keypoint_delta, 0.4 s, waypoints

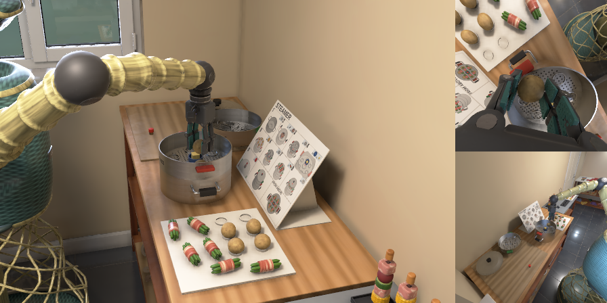R -67 711 1438, 0 100 0, -81 0 59, 45. Base. Camera 927, 1 45 89, 100 -3 0

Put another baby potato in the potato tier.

R431520540489500497507500503 B500500500
